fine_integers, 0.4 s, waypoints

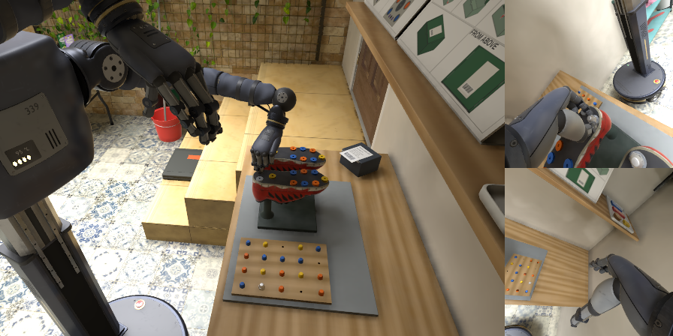R 439 54 613, 0 0 -100, 100 0 0, 96, tips 15 -12 123, 21 106 124, 4 106 125, -13 107 122, -28 104 102. L 379 469 217, 0 0 -100, 10 99 0, 4, tips 15 -33 124, 16 -60 125, 7 -45 63, -10 -42 56, -22 -42 51. Base. Camera 718 -269 843, -35 71 -61, 89 45 0
43902,5433,61272,-22210,-22219,8,9600,1493,-1205,12306,2112,10565,12424,394,10632,12532,-1255,10668,12163,-2816,10436,10223,37861,46872,21748,1642,31341,-40,420,1454,-3318,12365,1575,-5973,12484,666,-4503,6309,-1044,-4204,5601,-2207,-4202,5075,0,0,0

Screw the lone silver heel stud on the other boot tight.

43807,5481,61291,-22207,-22219,5,9600,1492,-1200,12307,2112,10562,12425,393,10631,12533,-1256,10666,12164,-2816,10434,10224,37793,46872,21749,4291,31144,88,820,1447,-3067,12385,1555,-6226,12516,663,-4507,6305,-1065,-4224,5593,-2165,-4203,5056,4,2,-3
